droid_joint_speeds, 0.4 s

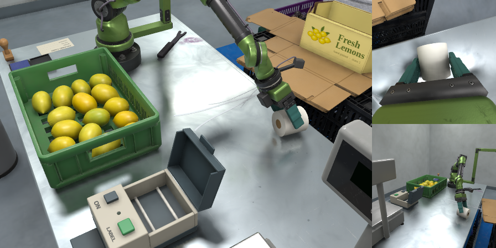R joints -32 56 -19 69 39 40 74, 588 280 46, 38 38 -84, 92 -17 34, 72. Camera 1102 -344 701, -65 37 -67, 50 87 0

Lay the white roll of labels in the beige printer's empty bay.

[-0.01, -0.05, -0.03, 0.01, -0.04, 0.06, 0.01, 0.35]
